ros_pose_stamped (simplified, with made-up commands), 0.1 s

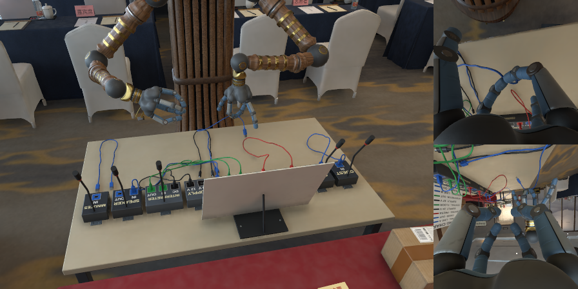R 528 -197 223, 10 90 -42, -59 40 70, 37, tips 0 -28 179, 29 0 179, 0 29 179, -29 0 179. L 428 85 100, 1 -1 -100, -59 81 -1, 0, tips 0 7 162, 118 0 176, 0 -7 162, -116 0 177. Base. Camera 1774 -275 965, -79 15 -60, 19 98 0
right_pose: {position: {x: 0.5282, y: -0.1973, z: 0.2231}, orientation: {x: -0.237, y: 0.810, z: 0.495, w: 0.209}}
right_gripper: {position: 0.0373}
right_thumb: {thumb_x: 0.0000, thumb_y: -0.0282, thumb_z: 0.1788}
right_index: {index_x: 0.0286, index_y: 0.0001, index_z: 0.1785}
right_middle: {middle_x: 0.0004, middle_y: 0.0286, middle_z: 0.1789}
right_ring: {ring_x: -0.0285, ring_y: 0.0002, ring_z: 0.1786}
left_pose: {position: {x: 0.4281, y: 0.0846, z: 0.1000}, orientation: {x: -0.311, y: 0.950, z: -0.004, w: 0.002}}
left_gripper: {position: 0.0000}
left_thumb: {thumb_x: 0.0000, thumb_y: 0.0067, thumb_z: 0.1616}
left_index: {index_x: 0.1182, index_y: -0.0001, index_z: 0.1762}
left_middle: {middle_x: -0.0001, middle_y: -0.0073, middle_z: 0.1616}
left_ring: {ring_x: -0.1156, ring_y: 0.0001, ring_z: 0.1770}
base: {forward: 0.0000, left: 0.0000, turn_left: 0.000}

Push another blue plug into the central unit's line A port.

right_pose: {position: {x: 0.5282, y: -0.1972, z: 0.2232}, orientation: {x: -0.237, y: 0.810, z: 0.495, w: 0.208}}
right_gripper: {position: 0.0375}
right_thumb: {thumb_x: 0.0000, thumb_y: -0.0290, thumb_z: 0.1781}
right_index: {index_x: 0.0291, index_y: 0.0001, index_z: 0.1782}
right_middle: {middle_x: 0.0004, middle_y: 0.0289, middle_z: 0.1790}
right_ring: {ring_x: -0.0280, ring_y: 0.0003, ring_z: 0.1786}
left_pose: {position: {x: 0.4204, y: 0.1270, z: 0.0936}, orientation: {x: -0.298, y: 0.954, z: 0.000, w: 0.001}}
left_thumb: {thumb_x: 0.0000, thumb_y: -0.0042, thumb_z: 0.1525}
left_index: {index_x: 0.1152, index_y: -0.0001, index_z: 0.1772}
left_middle: {middle_x: -0.0003, middle_y: 0.0105, middle_z: 0.1466}
left_ring: {ring_x: -0.1164, ring_y: 0.0001, ring_z: 0.1767}
base: {forward: 0.0000, left: -0.0001, turn_left: 0.000}
